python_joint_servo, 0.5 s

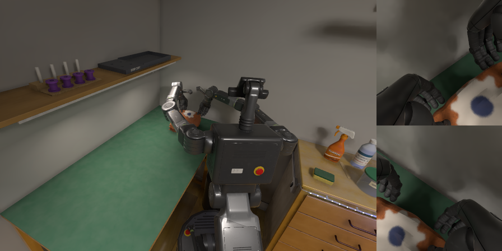R joints 101 -7 -84 40 -100 75 -105, 651 107 89, -25 42 -87, 87 -29 -39, 29, tips 15 25 124, 21 69 126, 4 69 125, -13 69 122, -28 72 110. L joints 96 22 -67 37 83 -77 -17, 704 225 89, -21 3 -98, -84 51 20, 28, tips 15 -25 125, 21 -68 126, 4 -68 125, -13 -69 123, -28 -71 110. Torso joints 187. Base. Camera -639 358 776, 84 -12 -52, -9 -99 8
right.servo_j([1.761, -0.114, -1.467, 0.701, -1.754, 1.305, -1.831])
right.gripper.move(0.029)
right.move_thumb(0.015, 0.025, 0.124)
right.move_index(0.021, 0.069, 0.126)
right.move_middle(0.004, 0.069, 0.125)
right.move_ring(-0.013, 0.069, 0.122)
right.move_little(-0.028, 0.072, 0.110)
left.servo_j([1.681, 0.384, -1.175, 0.640, 1.445, -1.352, -0.294])
left.gripper.move(0.028)
left.move_thumb(0.015, -0.025, 0.125)
left.move_index(0.021, -0.068, 0.126)
left.move_middle(0.004, -0.068, 0.125)
left.move_ring(-0.013, -0.069, 0.123)
left.move_little(-0.028, -0.071, 0.110)
torso.move(0.187)
base.move(0.000, 0.000, 0.000)

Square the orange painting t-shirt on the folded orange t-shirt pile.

right.servo_j([1.766, -0.124, -1.462, 0.666, -1.748, 1.305, -1.857])
right.gripper.move(0.035)
right.move_thumb(0.015, 0.021, 0.124)
right.move_index(0.021, 0.072, 0.125)
right.move_middle(0.004, 0.072, 0.125)
right.move_ring(-0.012, 0.072, 0.122)
right.move_little(-0.028, 0.073, 0.109)
left.servo_j([1.694, 0.354, -1.173, 0.587, 1.444, -1.352, -0.316])
left.gripper.move(0.035)
left.move_thumb(0.015, -0.022, 0.124)
left.move_index(0.021, -0.072, 0.126)
left.move_middle(0.004, -0.072, 0.125)
left.move_ring(-0.012, -0.072, 0.122)
left.move_little(-0.028, -0.074, 0.109)
